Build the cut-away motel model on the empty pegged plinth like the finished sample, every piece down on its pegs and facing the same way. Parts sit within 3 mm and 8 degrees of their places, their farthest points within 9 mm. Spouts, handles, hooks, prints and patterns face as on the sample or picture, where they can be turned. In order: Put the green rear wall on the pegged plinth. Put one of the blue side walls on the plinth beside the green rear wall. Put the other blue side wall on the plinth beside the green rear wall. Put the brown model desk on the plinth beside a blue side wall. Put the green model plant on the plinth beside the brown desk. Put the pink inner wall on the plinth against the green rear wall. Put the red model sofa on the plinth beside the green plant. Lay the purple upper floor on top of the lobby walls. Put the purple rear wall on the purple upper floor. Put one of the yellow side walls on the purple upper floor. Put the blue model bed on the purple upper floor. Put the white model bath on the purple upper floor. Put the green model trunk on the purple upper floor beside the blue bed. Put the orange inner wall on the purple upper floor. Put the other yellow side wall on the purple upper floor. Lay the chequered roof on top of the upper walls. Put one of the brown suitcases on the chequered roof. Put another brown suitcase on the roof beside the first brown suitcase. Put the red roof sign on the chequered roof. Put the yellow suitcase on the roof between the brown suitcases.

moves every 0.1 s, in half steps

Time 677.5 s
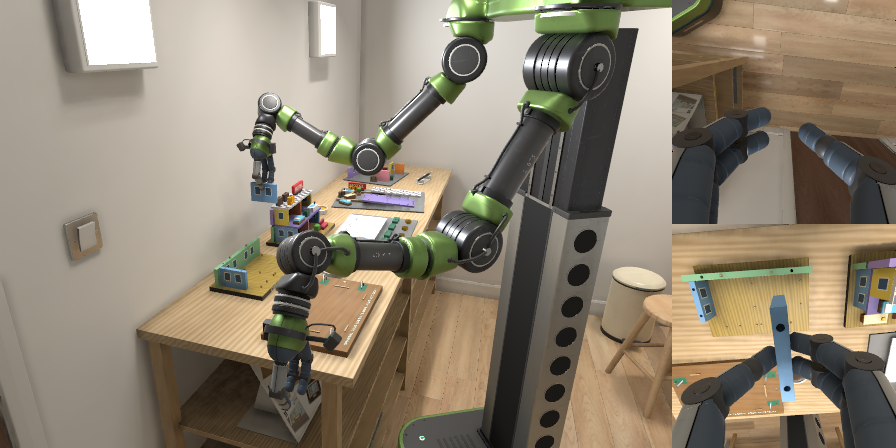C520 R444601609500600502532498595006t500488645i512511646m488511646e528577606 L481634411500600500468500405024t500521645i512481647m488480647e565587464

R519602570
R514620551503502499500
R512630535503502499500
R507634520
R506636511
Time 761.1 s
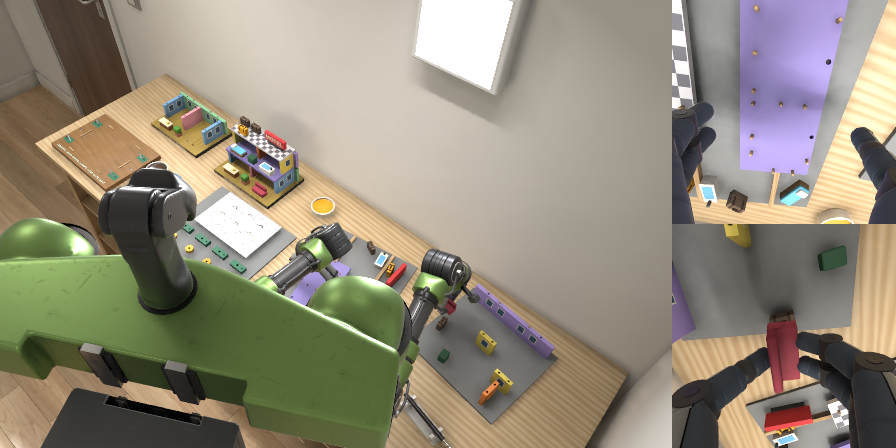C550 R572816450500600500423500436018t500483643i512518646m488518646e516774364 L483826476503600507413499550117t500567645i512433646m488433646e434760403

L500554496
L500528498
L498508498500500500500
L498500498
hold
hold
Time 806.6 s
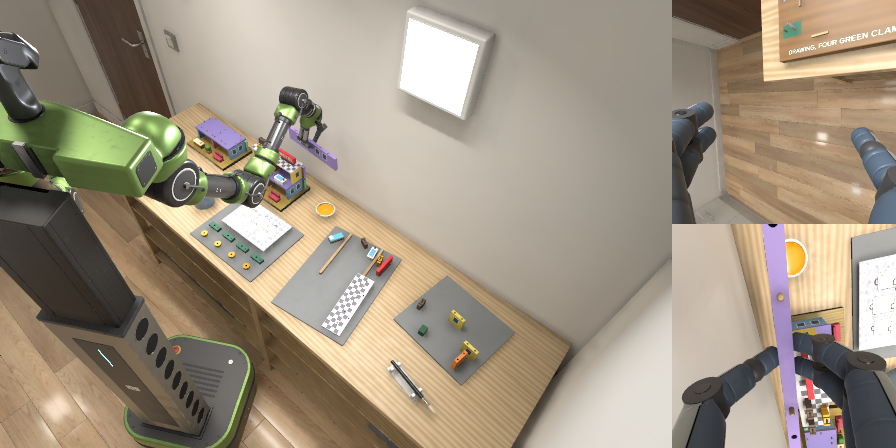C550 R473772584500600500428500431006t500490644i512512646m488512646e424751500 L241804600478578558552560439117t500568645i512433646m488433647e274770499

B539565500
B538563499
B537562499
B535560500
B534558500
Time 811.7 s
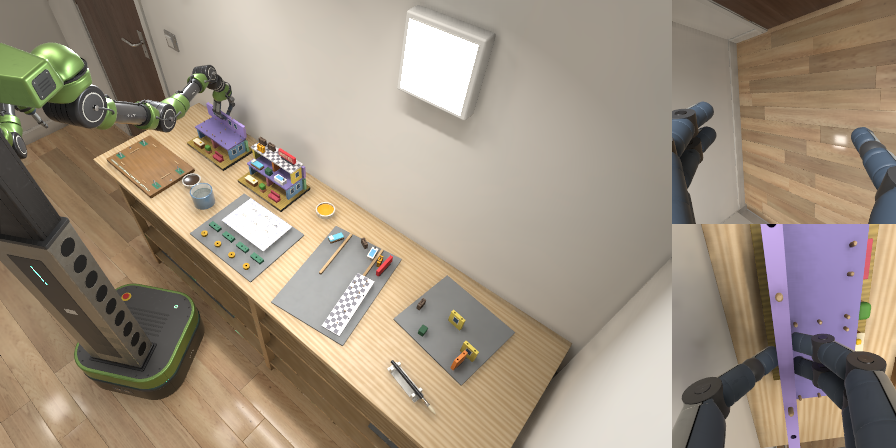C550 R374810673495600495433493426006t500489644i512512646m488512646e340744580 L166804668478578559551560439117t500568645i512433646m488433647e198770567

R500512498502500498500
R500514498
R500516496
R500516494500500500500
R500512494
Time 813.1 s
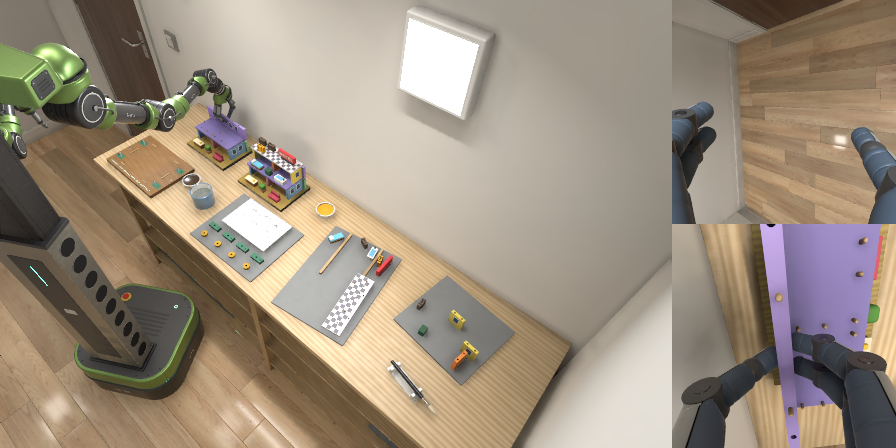C550 R374813673496600496433494426007t500488645i512513646m488513646e340743580 L166804668478578559551560439117t500568645i512433646m488433647e198770567

R500500498500500500500t500498500i500503500m500503500
Rt500497500i500504500m500504500
R500494498t500491500i500508500m500508500
R500476496t500487500i500511500m500511500
R496454496t500490501i500508501m500508501
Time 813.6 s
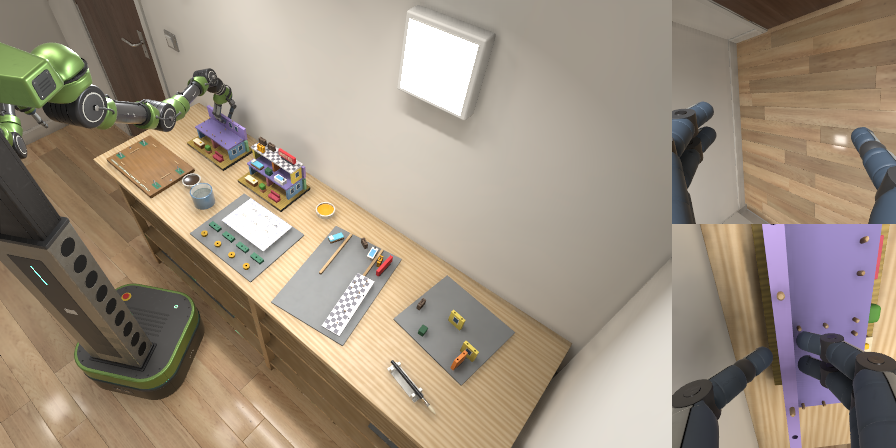C550 R374813673496600496433494426024t500479645i512521646m488521646e340743580 L166804669478578559551560439117t500568645i512433646m488433647e198770567

R488424496502496500500t500494501
R476404498502492500500i500502500m500502500
R454394500502488500500i500501500m500501500
R430396502502482498500t500499500
R402412504502476498500
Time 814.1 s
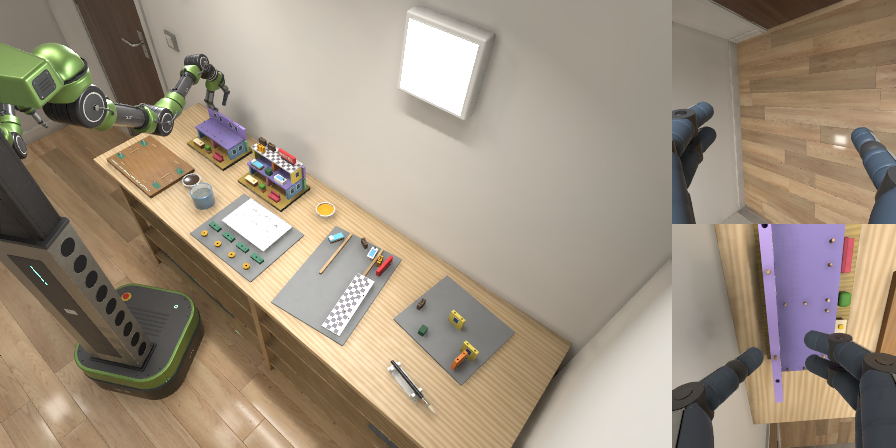C550 R367794674497600497438496422035t500473646i512525647m488525647e336747578 L166804668478578559551560439117t500568645i512433646m488433647e198770567

R386434502504470498500
R380458502504468498500
R386476500504470498500
R406488500502476498500
R430494498502482498500
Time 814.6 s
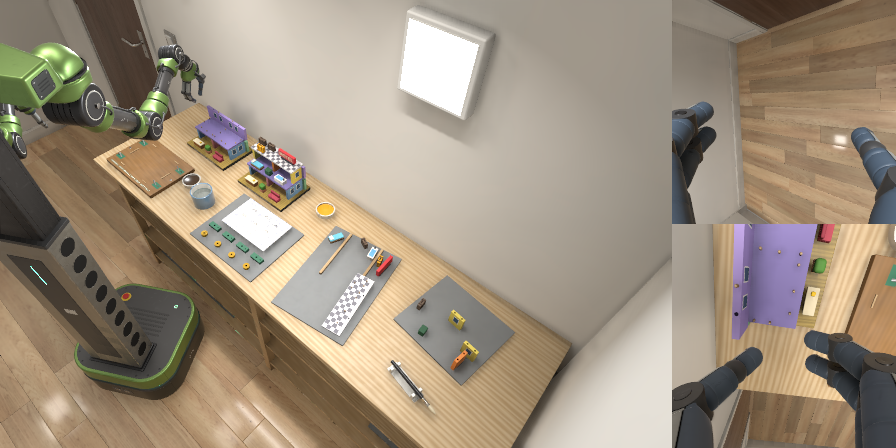C550 R344785675500600500455500410036t500473646i512525647m488526647e327751575 L166804668478578559552560439117t500568645i512433646m488433647e198770567

R460498498502488500500
hold
R496500498
hold
hold
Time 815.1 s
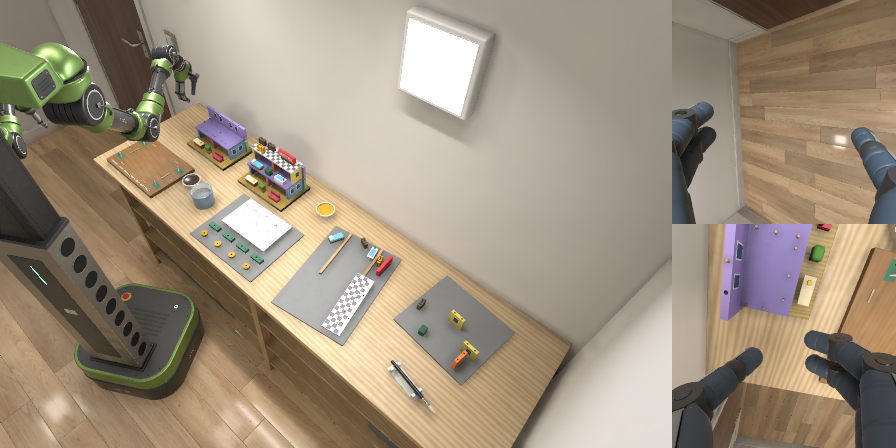C550 R338785675500600500460500408036t500473646i512525647m488526647e324752575 L166804669478578559551560439117t500568645i512433646m488433647e198770567

B499498499
B498493497
B495485493
B492476488
B488467484
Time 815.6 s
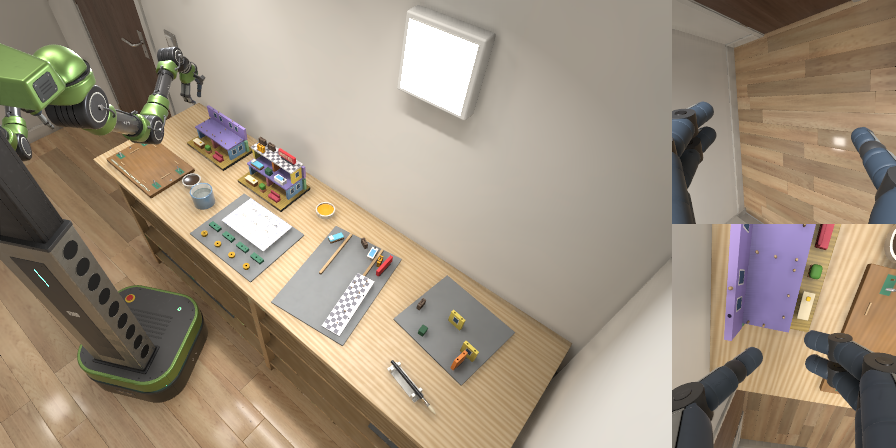C550 R348785670500600500458500409036t500473646i512525647m488526647e331752571 L175805667480578559550560438117t500568645i512433646m488433647e205770565

B486459481
B484453477
B482447474
B479442472
B477437470
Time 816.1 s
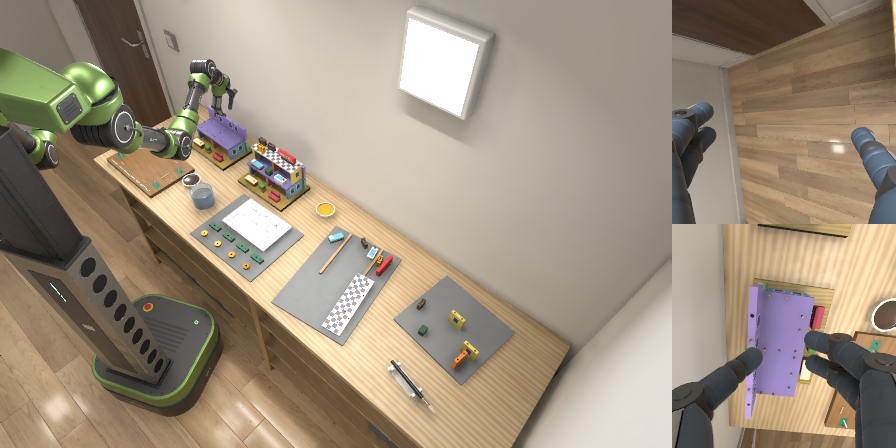C550 R387785646500600500450500413036t500473646i512525647m488526647e358752551 L214804659484578561544560434117t500568645i512433646m488433647e232770556

B476434468
R502496494500500500500 B475432466
B475430465
B474430465
B475430466
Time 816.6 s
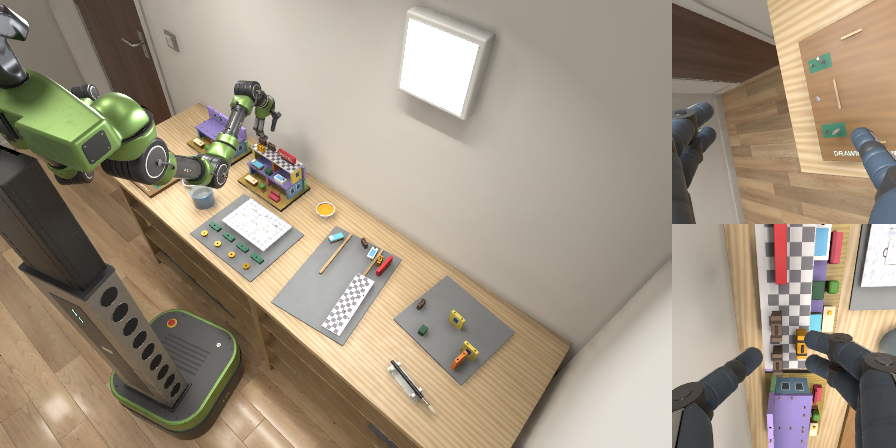C550 R435785609500600500440500420036t500473646i512525647m488526647e394752518 L266804642492578562536560429117t500568645i512433646m488433647e270770538

B475432467
B476434468
B477439470
B480443472
B482449474
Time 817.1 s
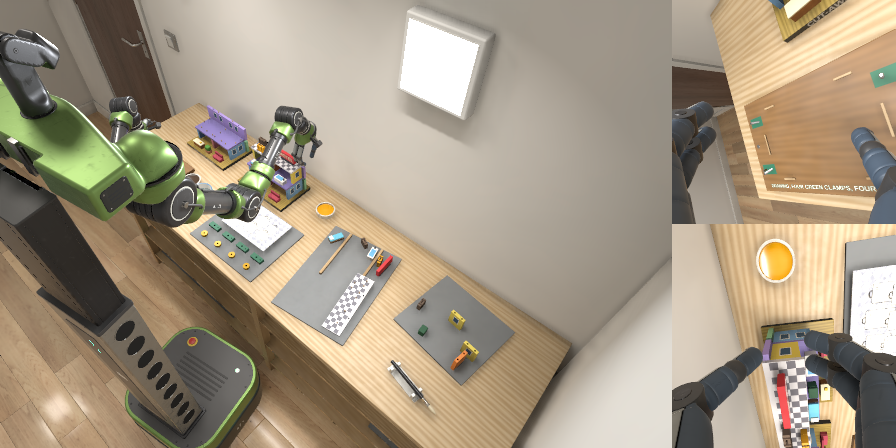C550 R474785570500600500432500427036t500473646i512525647m488526647e424752484 L309804622499578563528561426117t500568645i512433646m488433647e303770518

B484454477
B487462481
B490469485
B492477489
B495485493
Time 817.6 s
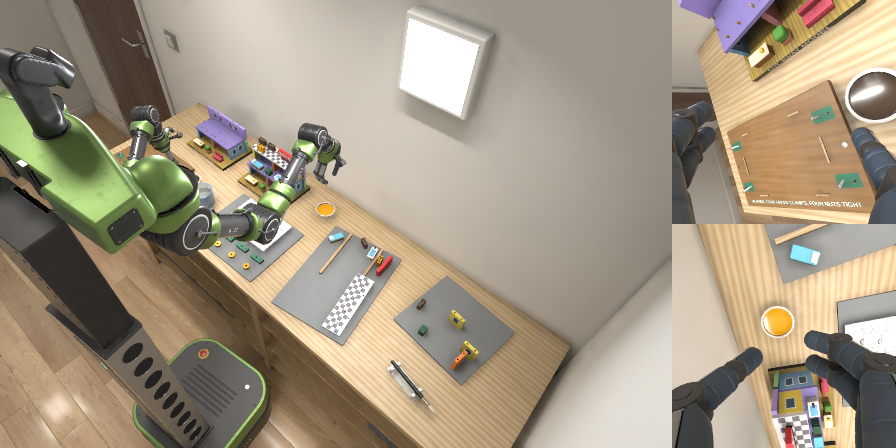C550 R493785548500600500428500431036t500473646i512525647m488526647e440752463 L331804610502578563524561424117t500568645i512433646m488433647e321770505

B498493497
B500495498
B501489495
B502479491
B502470487
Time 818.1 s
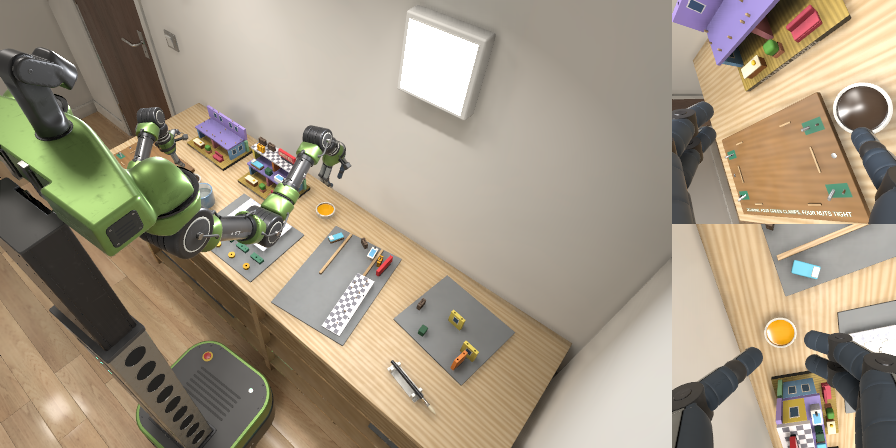C550 R499785544501600500426500432036t500473646i512525647m488526647e445752458 L339805608504578562523560423117t500568645i512433646m488433647e327770502

B502461483
B502453479
B503446476
B503441473
B503436471
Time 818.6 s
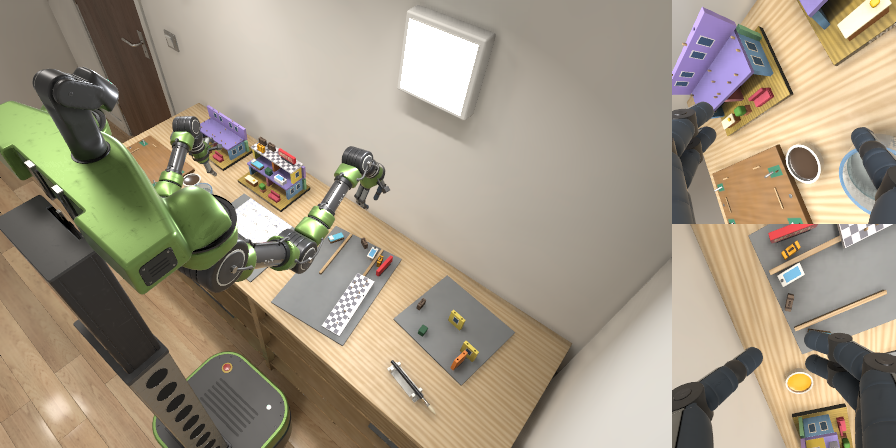C550 R532785515500600500421500439036t500473646i512525647m488526647e468752437 L378804593509578562516560422117t500568645i512433646m488433647e354770490

B503432469
B503429468
B503427467
B503425466
B504425466
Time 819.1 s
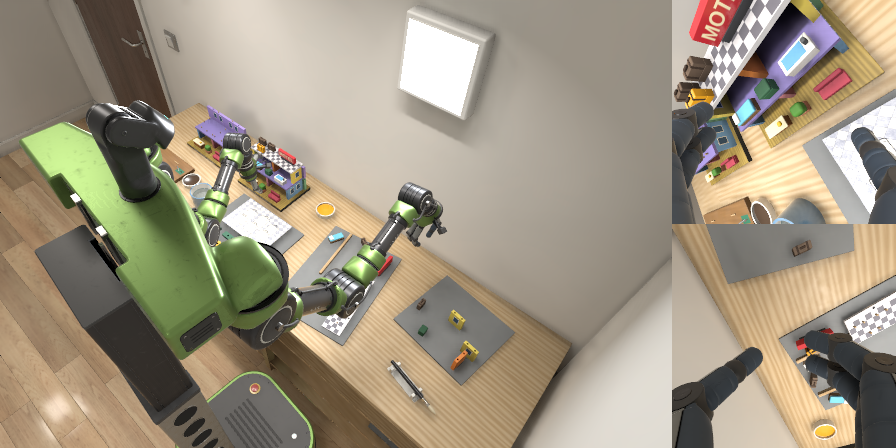C550 R573785473500600500414500449036t500473646i512525647m488526647e500752404 L429804568516578561506560421117t500568645i512433646m488433647e392770469

B503427467
B503430468
B503433469
B503437471
B503443474
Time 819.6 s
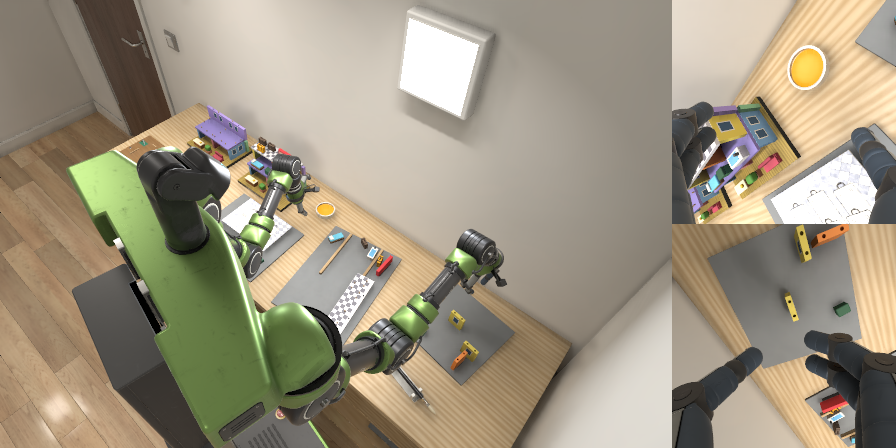C550 R606785429500600500409500458036t500473646i512525647m488526647e527752367 L473804540522578559498561420117t500568645i512433646m488433647e427770445

B503449477
R496498500 B503456480
B502464484
B501473488
B501481492
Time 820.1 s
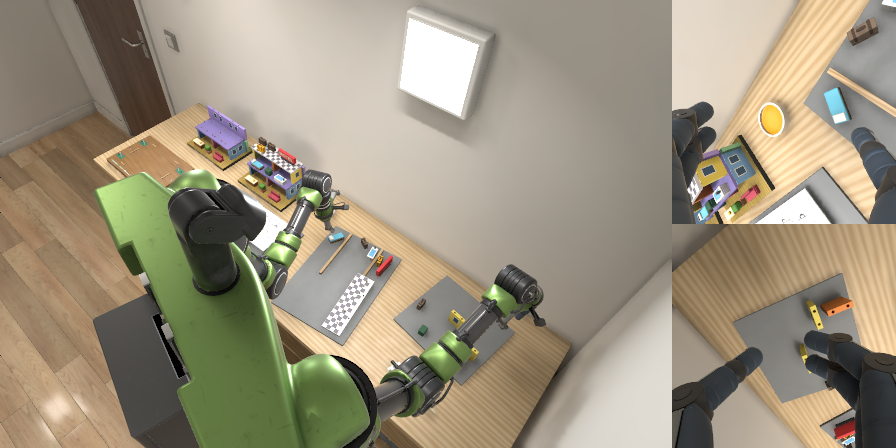C550 R623785403500600500407500464036t500473646i512525647m488526647e541752344 L497804521526578557493561421117t500568645i512433646m488433647e447770428

B501490495
hold
hold
hold
hold
